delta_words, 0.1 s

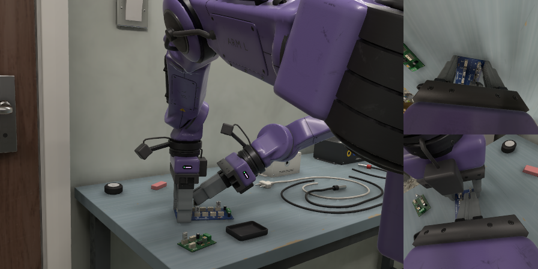R 6 287 833, -81 57 -14, -17 0 98, 3. L -27 313 809, -1 100 0, -17 0 99, 59. Camera 1125, 1 18 98, 100 -5 0

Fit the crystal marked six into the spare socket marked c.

R down 5 tipaway 0 close 3 L down 5 tipaway 0 close 10
